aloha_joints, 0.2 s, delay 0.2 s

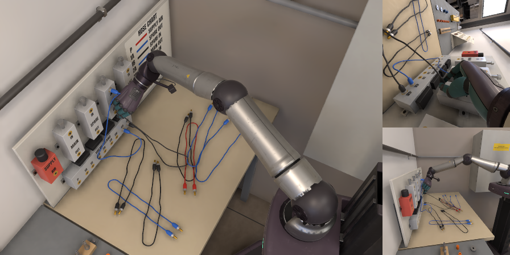R joints 37 74 6 34 -133 -75 27, 725 -265 192, 63 2 -78, -3 100 0, 0, tips 22 39 123, 16 60 126, 7 45 62, -10 44 56, -22 42 51. Torso joints 791. Base. Camera 245 507 1280, 16 -57 -80, -96 -27 0
[0.638, 1.285, 0.112, 0.585, -2.320, -1.317, 0.463, 0.00, 0.022, 0.039, 0.123, 0.016, 0.060, 0.126, 0.007, 0.045, 0.062, -0.010, 0.044, 0.056, -0.022, 0.042, 0.051, 0.791, 0.000, 0.000, 0.000]

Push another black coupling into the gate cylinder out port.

[0.632, 1.303, 0.110, 0.547, -2.320, -1.322, 0.480, 0.00, 0.016, 0.055, 0.117, 0.019, 0.039, 0.118, 0.007, 0.045, 0.062, -0.010, 0.044, 0.055, -0.022, 0.042, 0.051, 0.791, 0.000, 0.000, 0.000]
